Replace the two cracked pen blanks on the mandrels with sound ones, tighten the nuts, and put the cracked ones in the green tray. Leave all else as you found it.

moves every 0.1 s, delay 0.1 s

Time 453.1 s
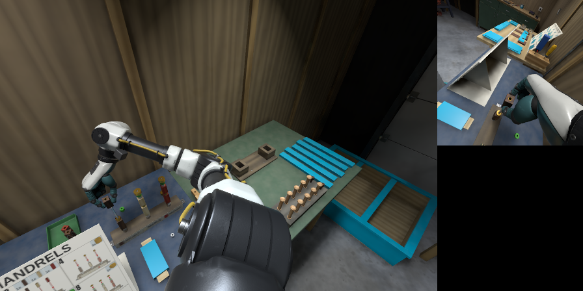C540 R414637336516597480421500439005t517533624i516562625m507545563r490543556l478542550e497604335 E421540

R501498500
R500498500
hold
R499498500
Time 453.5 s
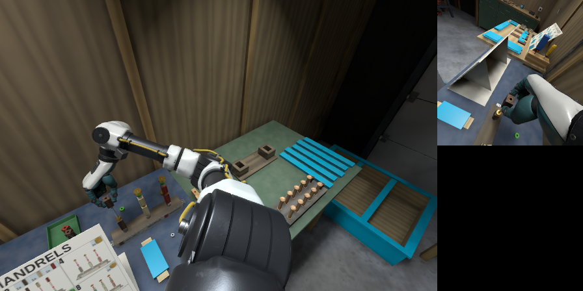C540 R414637337516597479421500439005t517533624i516562625m507545563r490543556l478542550e497604335 E421540

R500498499
R501498498
hold
hold
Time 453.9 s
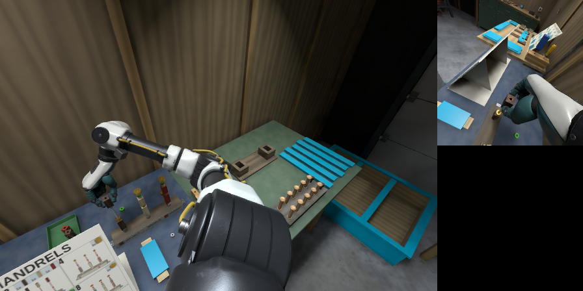C540 R414637337516597479421500439005t517533624i516562625m507545563r490543556l478542550e497604335 E421540

hold
R500503498t501515495i502483494
R500507498
R500510499
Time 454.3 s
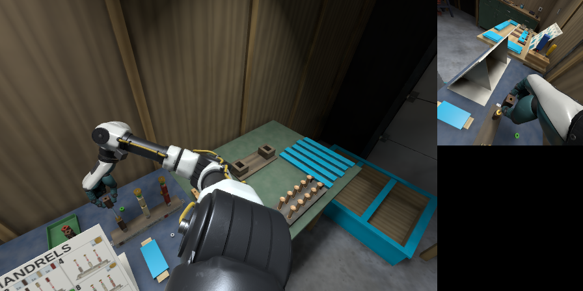C540 R414638337516597479421500439005t517533624i516562625m507545563r490543556l478542550e497604335 E421540

R501509499
hold
hold
hold
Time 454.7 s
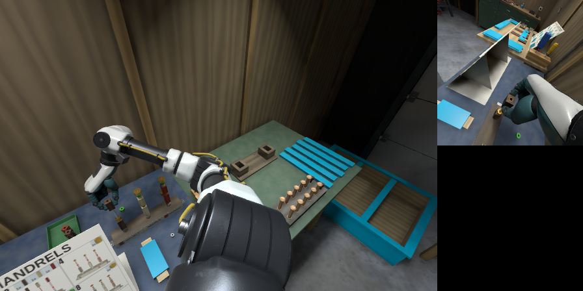C540 R414641337516597479421500439005t516533624i516562625m507545563r490543556l478542550e496606334 E421540

R499501498
hold
R500501497
R501501497
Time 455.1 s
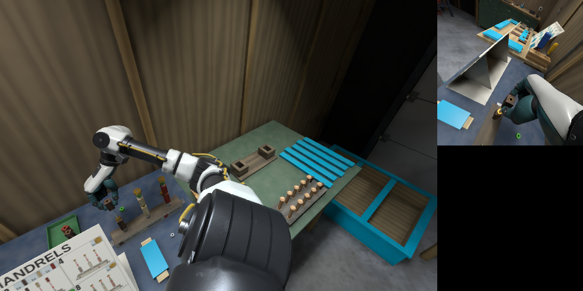C540 R413641337516597480421500439005t517533624i516561625m507545563r490543556l478542550e496606333 E421540

R502501498
R503501499
R503501500
R502501501
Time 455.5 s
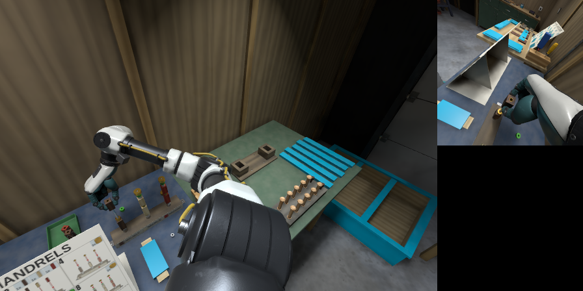C540 R414641337516597480421500439005t516533624i516561625m507545563r490543556l478542550e497606334 E421540

R501501501
R500501501
R499501500
R498501499
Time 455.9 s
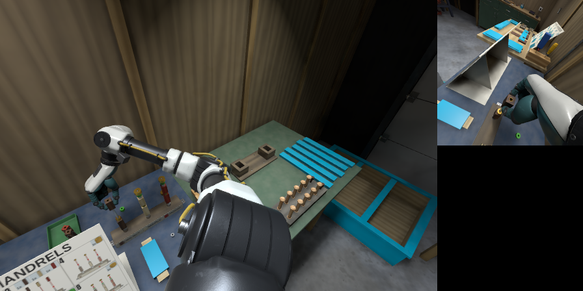C540 R414641337516597479421500439005t517533624i516561625m507545563r490543556l478542550e496606334 E421540

R499501497
hold
R501501497
R501499499
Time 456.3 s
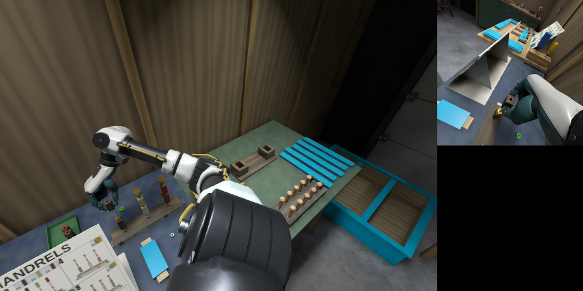C540 R413642337516597479421500439005t517533624i516561625m507545563r490543556l478542550e495606333 E421540

hold
hold
hold
R501509499
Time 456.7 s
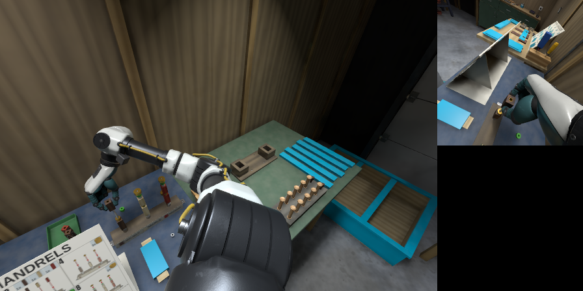C540 R414642337516597479421500439005t517533624i516561625m507545563r490543556l478542550e496606333 E421540

R501520499
R501528498
R501528498
R501522498
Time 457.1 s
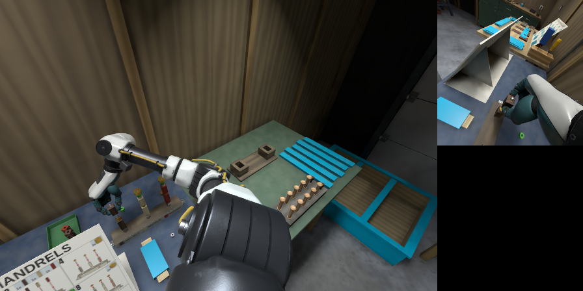C540 R414650337516597479421500439005t516533624i516561625m507545563r490543556l478542550e496609331 E421540

R501515498
R501507498
hold
hold
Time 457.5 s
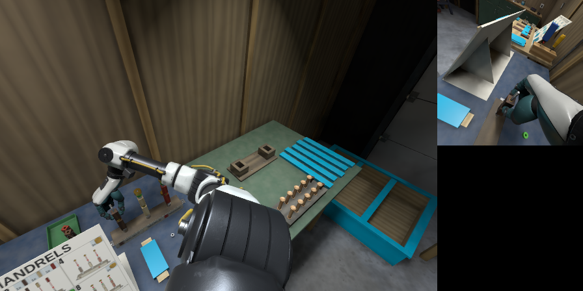C540 R414656336516597479421500439005t516533624i516561625m507545563r490543556l478542550e495612328 E421540

hold
Rt501508498i501492498
Rt501500500i500499500
Rt500498500i500502500
R500498499t500496500i500504500
R500498499t500492500i500507500m500500502r500499502l500499501
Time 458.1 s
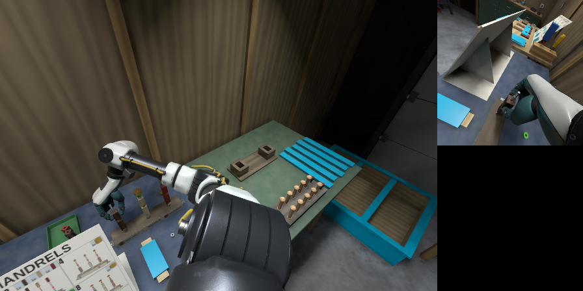C540 R414656336516597479421500439008t515531624i516563626m507545563r490543556l478542550e495612328 E421540

Rm500499506r500496504l501498505
Ri499503500r500499505l500499504
Ri499501500m499500506r500499503l501499505
R500492499m499500505r500501504l501499504
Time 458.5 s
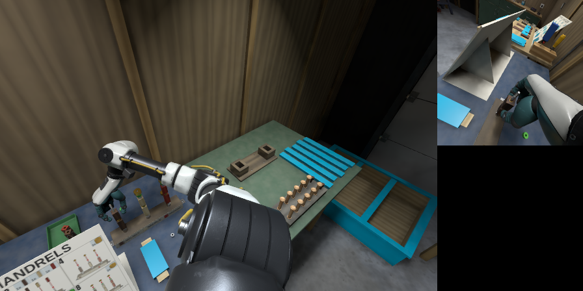C540 R414656336516597479421500439018t515524624i515569626m507544569r490541560l478540555e495612328 E421540

R500480499m500499504l501499504
R500468499m500500502r500500503
R501460499t500501500m500500502r500500502
R503456499
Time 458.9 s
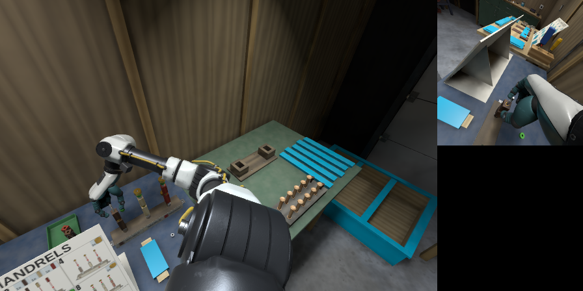C540 R414648336516597480421500439018t515523624i515570626m506543573r490541564l479539559e496610330 E421540

R505453500500499499500r500499501
R515465504501498495500r500499501
R531485511502496490500
R545506511502495486500
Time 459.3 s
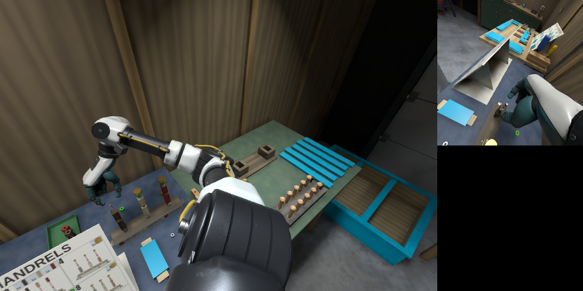C540 R418633338520596481422504437017t516524624i515570626m506543574r490540565l479539559e498601337 E421540

R550516505500495485500
R545518488496494487500
R537516470493492491500
R530514456492490496500
